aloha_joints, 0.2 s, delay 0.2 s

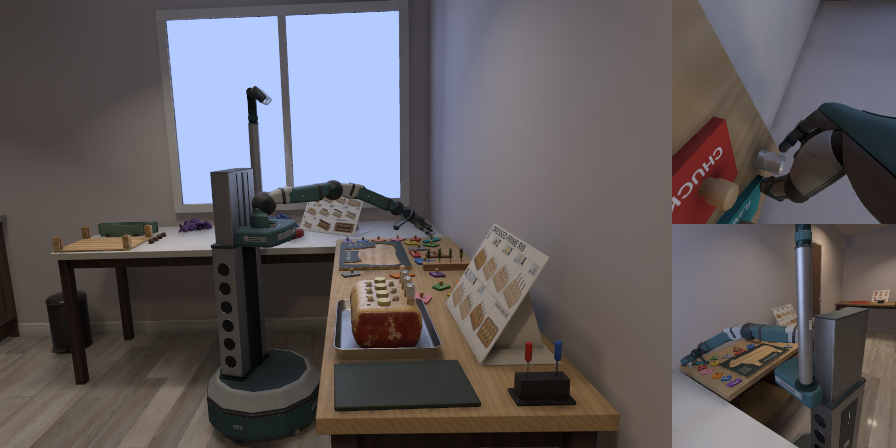R joints -37 77 38 6 -63, 764 497 28, 76 -10 -65, 14 99 0, 25, tips 15 19 125, 15 74 126, 6 44 74. Torso joints 605. Base. Camera 1068 -1984 559, -31 93 -19, 95 31 -3
[-0.642, 1.340, 0.666, 0.103, -1.099, 0.26, 0.015, 0.019, 0.125, 0.015, 0.074, 0.126, 0.006, 0.044, 0.074, 0.605, 0.000, 0.000, 0.000]

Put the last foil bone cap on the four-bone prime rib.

[-0.642, 1.342, 0.665, 0.104, -1.099, 0.16, 0.015, 0.026, 0.125, 0.015, 0.069, 0.125, 0.006, 0.044, 0.074, 0.605, 0.000, 0.000, 0.000]
